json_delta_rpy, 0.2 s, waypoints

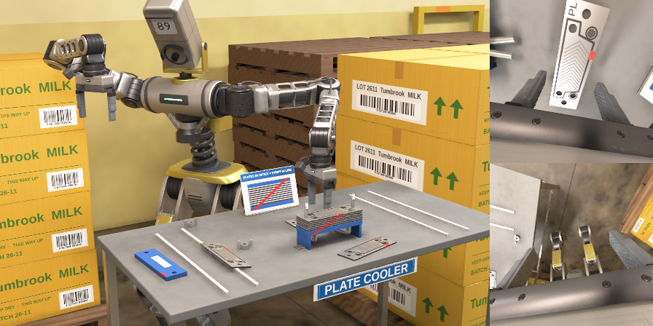R 397 -68 328, 0 0 -100, 0 -100 0, 110. L 86 519 49, 0 0 -100, -54 -84 0, 74. Base. Camera 1769 1291 658, -82 -51 -25, -52 85 -2

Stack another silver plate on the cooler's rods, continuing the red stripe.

{"right": {"position": {"x": -0.4, "y": -0.9, "z": 0.3}}, "left": {"position": {"x": -0.9, "y": -0.2, "z": -9.0}, "rotation": {"roll": 0.0, "pitch": 0.1, "yaw": 0.1}}}
